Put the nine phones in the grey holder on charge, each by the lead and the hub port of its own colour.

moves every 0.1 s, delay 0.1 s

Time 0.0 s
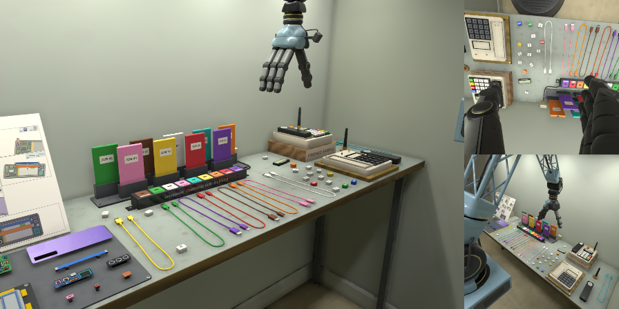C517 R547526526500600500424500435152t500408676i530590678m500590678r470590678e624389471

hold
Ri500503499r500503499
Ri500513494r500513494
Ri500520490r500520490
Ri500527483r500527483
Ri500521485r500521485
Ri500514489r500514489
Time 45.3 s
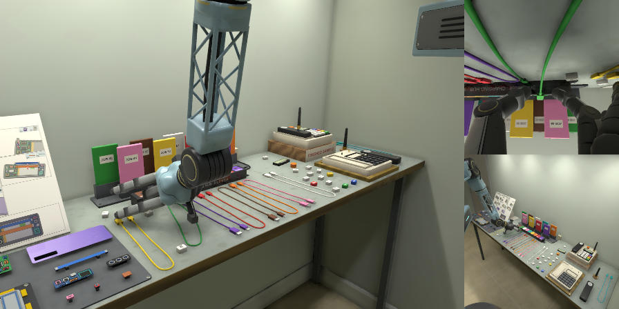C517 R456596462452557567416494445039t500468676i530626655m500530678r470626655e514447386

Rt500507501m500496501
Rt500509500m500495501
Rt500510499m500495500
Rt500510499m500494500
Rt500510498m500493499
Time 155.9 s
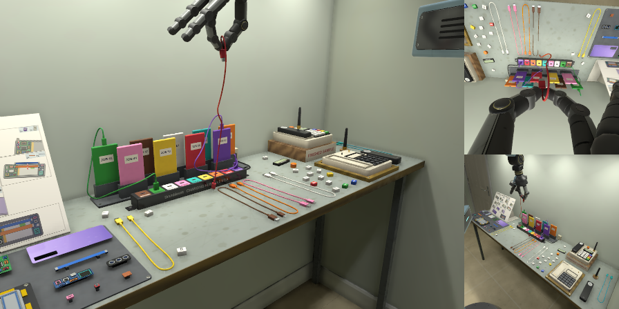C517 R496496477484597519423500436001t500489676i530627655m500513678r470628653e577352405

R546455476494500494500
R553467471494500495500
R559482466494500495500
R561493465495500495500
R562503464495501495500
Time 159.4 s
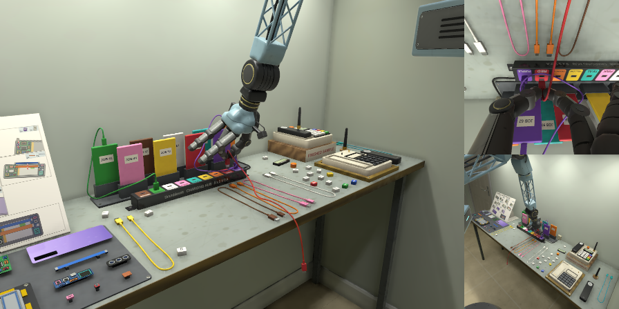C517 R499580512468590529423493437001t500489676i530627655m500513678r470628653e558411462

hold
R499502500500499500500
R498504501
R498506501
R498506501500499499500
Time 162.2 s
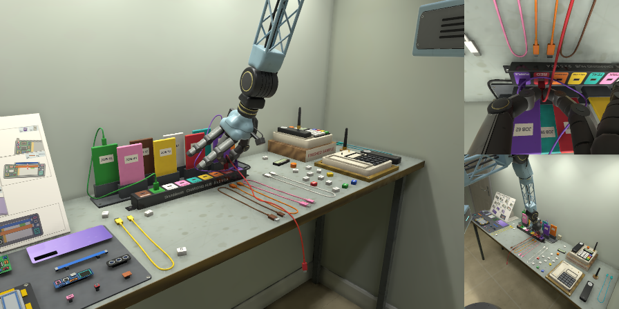C517 R498585513468590530423493436001t500488675i530627655m500512678r470628653e557416464

R501503500
R501505500500499500500
R501506500
R501507500
hold
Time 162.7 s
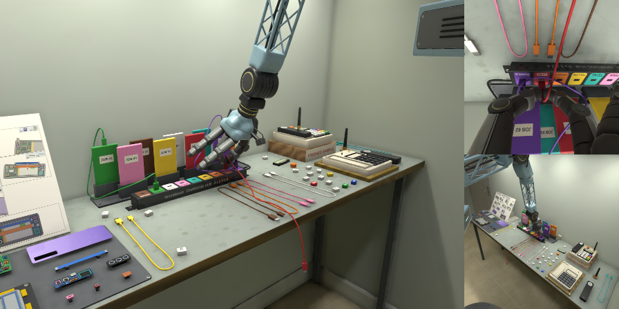C517 R498585513467590530424493435001t500489675i530627655m500513677r470628653e558417465

hold
R501506500t500501501m500494499
Rt500502501
Rt500503501
hold
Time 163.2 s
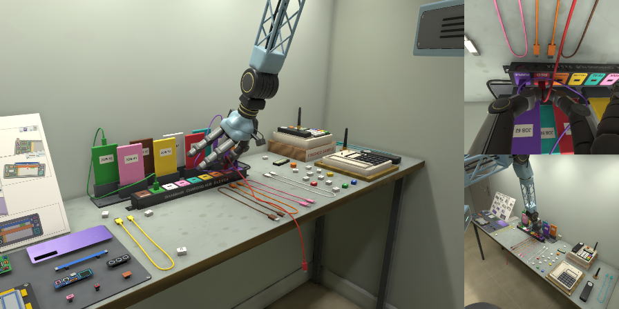C517 R498586513467590530424493435001t500489675i530627655m500513678r470628653e558417465

Rt500503500m500493498
Rt500503499m500492497
R501507499
R501508499501500501500
R502509498501500502500
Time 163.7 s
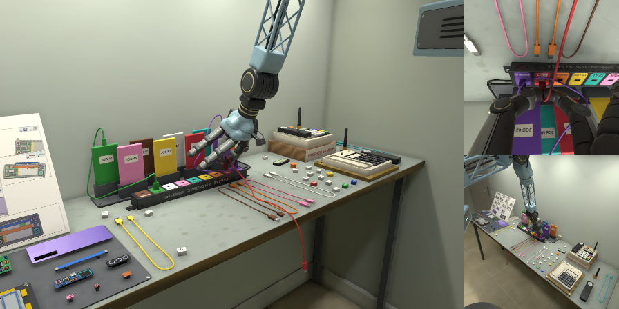C517 R498586513467589530424493435001t500490675i530627655m500514678r470628653e558417465

R502511499
R501512500
Rt500499499m500493498
R500509499
R500509499
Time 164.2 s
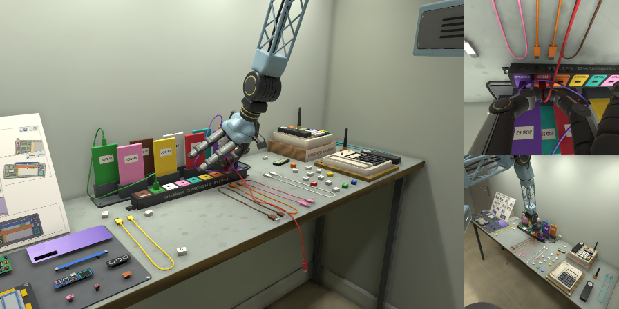C517 R498587513465588531424493435001t500489675i530627655m500513678r470628653e559418467

hold
Rt500502500m500495500
Rt500503501m500496501
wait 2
R500509500499500498500
R499509500499500497500
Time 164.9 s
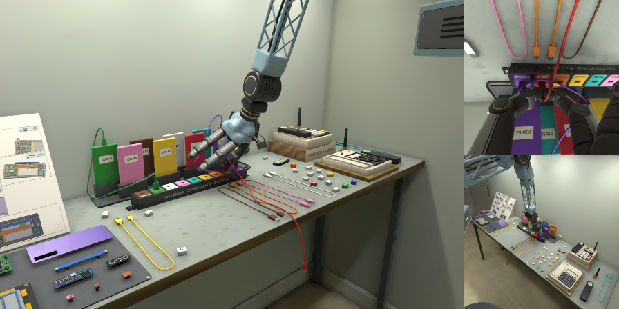C517 R498587513465588531424493435001t500489675i530627655m500513678r470628654e559418467

hold
R500510500
R500511500
hold
hold
hold
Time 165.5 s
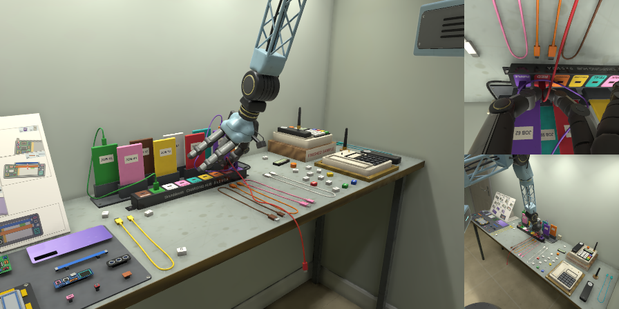C517 R498587513466589531424494435001t500489676i530627655m500513678r470628653e558418465

hold
R500505500
R500499501
R500499501
Rt500501498m500494497
Rt500502497m500493497
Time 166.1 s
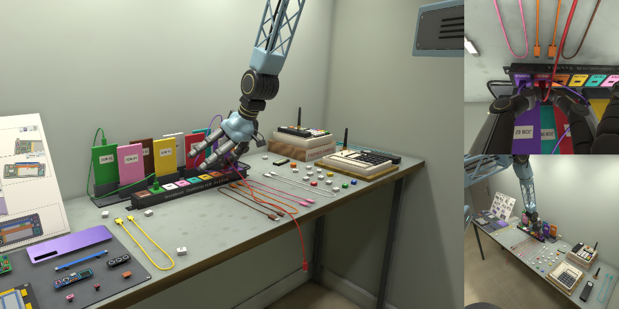C517 R498586513467589530424494435001t500488676i530627655m500513679r470628653e558417465

Rt500503496m500491496
Rt500497498m500504500
Rt500494499
Rt500492501
Rt500496502m500504499
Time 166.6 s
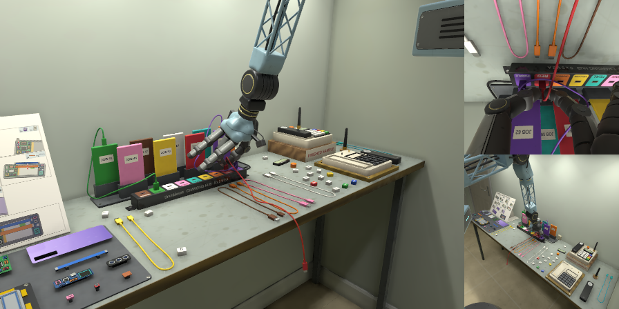C517 R498586513467589530424494435007t500485674i530627655m500515678r470628653e557418464

Rt500500502m500504499
Rm500505499
Rm500506501
Rm500505501
hold
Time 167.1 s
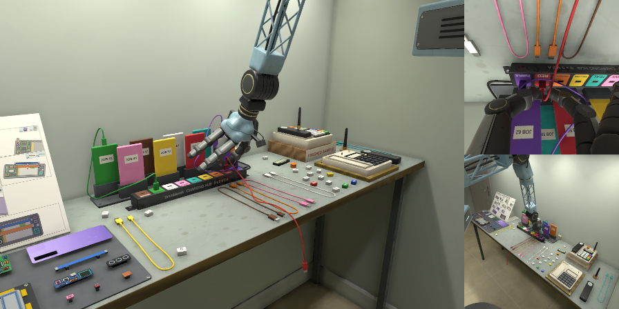C517 R498586513467589530424494435015t500483676i530627655m500521678r470628653e557417464

hold
R502495498
R504489496
R507481494
R509478492
R509477492
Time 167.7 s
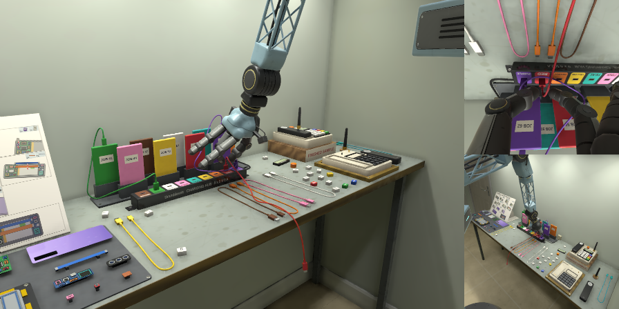C517 R500582512467589530424494435017t500483676i530627655m500524678r470628653e559413463

R508480493
R504487496
hold
hold
hold
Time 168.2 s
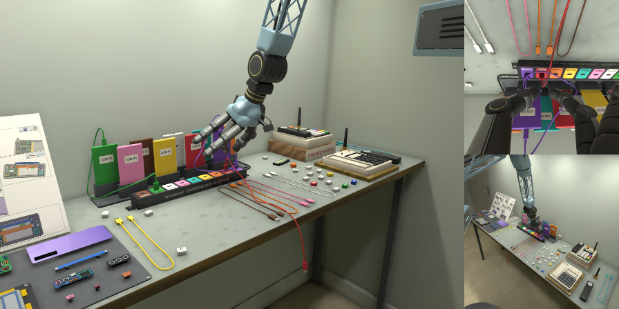C517 R503574509467589530424494435017t500483676i530627655m500524678r470628653e561405461

R501500500t500493500m500505500
hold
Rt500493500m500505500
Rt500492500m500503500
Rt500491500
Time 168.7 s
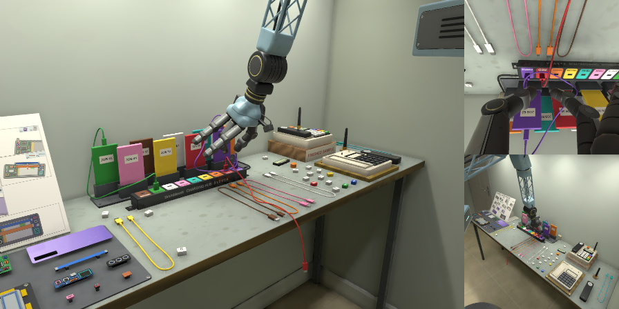C517 R503574509467589530424494435028t500477676i530627655m500528678r470628653e561405461

Rt500492500
hold
hold
hold
R508501488e503497500
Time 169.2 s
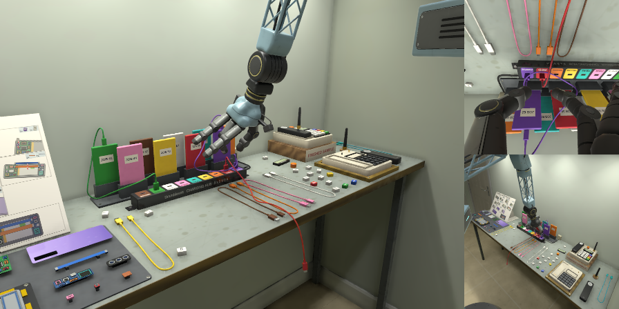C517 R503574509467589530424494435039t500468676i530627655m500530678r470628653e561405461

R516503474500500499500e504494499
R525505461e502493497
R529506454
R531508448
R533509447500500499500
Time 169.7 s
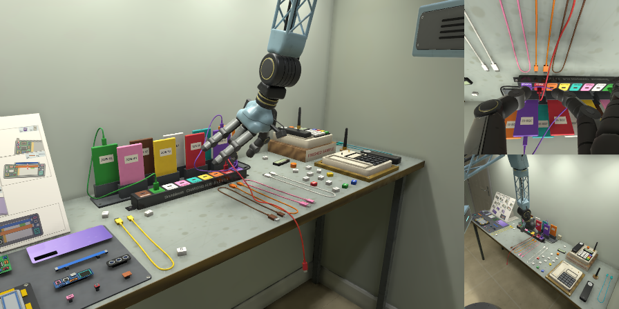C517 R512576495468590530424495435039t500468676i530627655m500530678r470628653e562402460

R534509446e495500496
R534509446499500498500e494504497
R534510446
R533511446
R533513446500499499500
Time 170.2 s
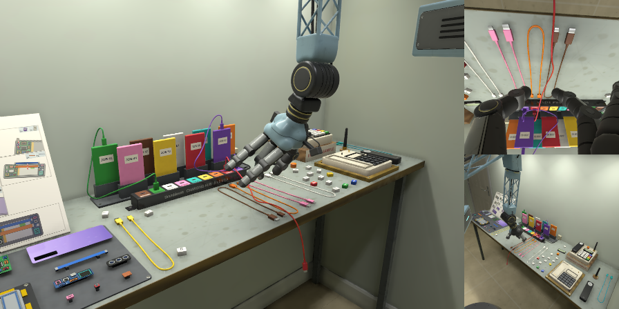C517 R528580469469590530424495435039t500468676i530627655m500530678r470628653e559403458

R533516447e481527497
R532520449499500498500e481535499
R530525451e478544498
R526533459e477554499
R523540466e480563501
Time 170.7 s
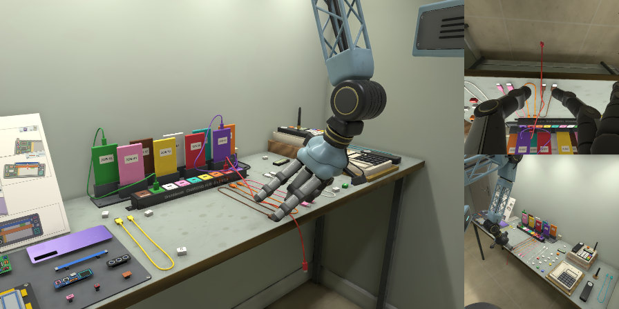C517 R546590439471591529424496435039t500468676i530627655m500530678r470628653e550418457

R517547477e485566503
R512551485e490565503
R505547495e494553501
R499538502e498537501
R497522504
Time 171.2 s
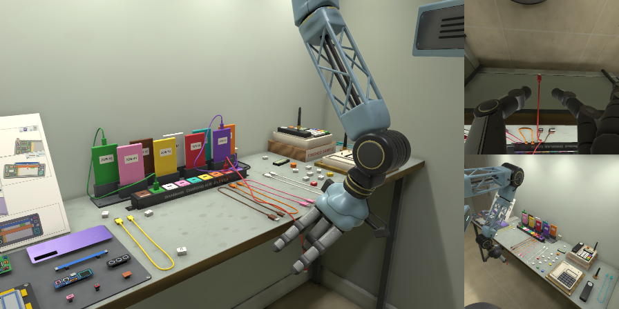C517 R554614428471591529424496435039t500468676i530627655m500530678r470628654e542451457

R498508502
hold
R500499500
hold
hold
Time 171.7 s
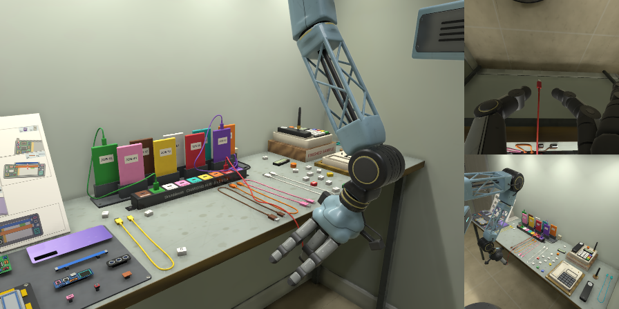C517 R553620429471591529424496435039t500468676i530627655m500530678r470628653e542455457

R497505503499502495500
R494511507498505490500
R490515510497507486500
R489514512497508485500e482485475
R488509512497506489500e486486480
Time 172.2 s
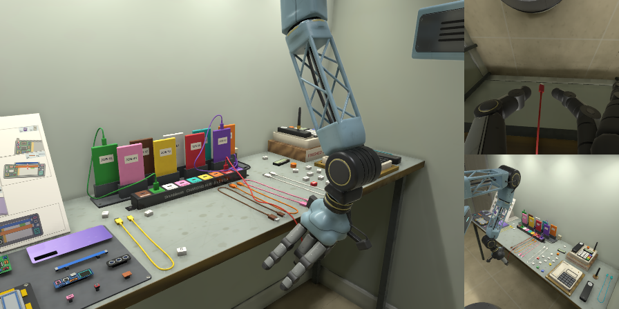C517 R551625432486595528420506441039t500467676i530627655m500530678r470628653e538452452

R490505511e492492488
R495502507e497497495
R498500503500500499500e500498500
Re500499500
hold
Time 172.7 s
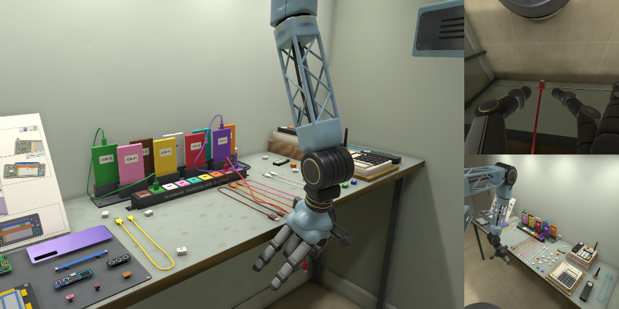C517 R548627436495596527418511444039t500467676i530627655m500530678r470628653e535449447

hold
Rt500506501m500496501
hold
Rt500507501m500496501
Rt500508500m500495500
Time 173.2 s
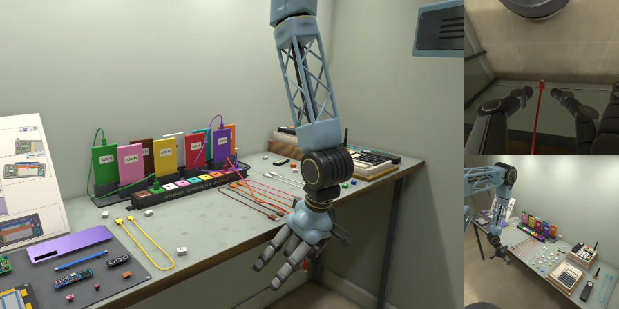C517 R548627436495596527418511444032t500472677i530627655m500527679r470628653e535449447

Rt500509500m500494500
Rt500509499m500494499
Rt500510499m500494499
Rt500509498m500493499
Rm500494499
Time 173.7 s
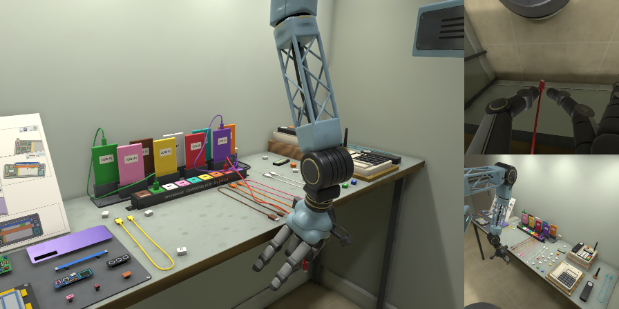C517 R548627436495596527418511444011t500484676i530627655m500519679r470628653e535449447

Rm500494499
Rm500494499
Rt500502500m500494499
Rt500503499m500493498
R501497499t500505499m500492497
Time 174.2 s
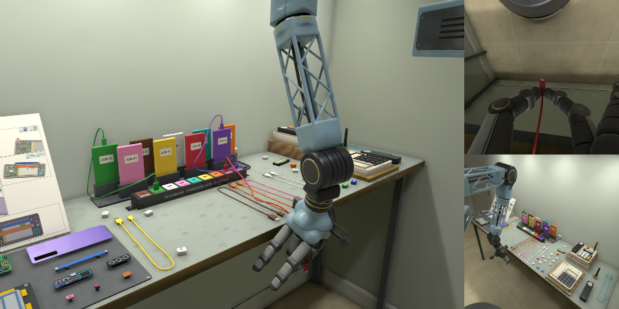C517 R548627436495596527418511444002t500488675i530627655m500513678r470628653e535449447

R505485494t500507498m500491496
R509469489501499498500t500507498
R511453487502498497500t500507498
R509444488502498496500e498444479
R505442494501498496500e506440484
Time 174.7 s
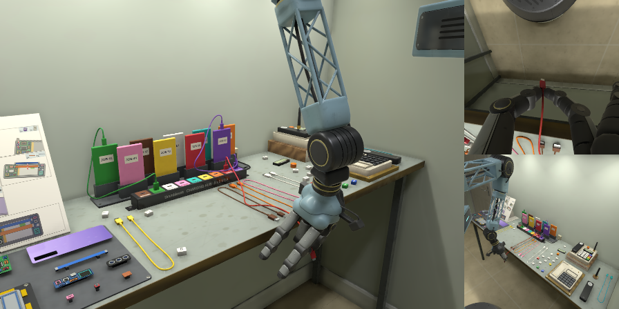C517 R551615432496596528419513443000t500489676i530627655m500513678r470628653e533438442

R502443500501498497500e508438480
R498445504501497497500e510437474
R494447506501497497500e512438471
R493448509500497498500e516439471
R492447511499497500500e522439472
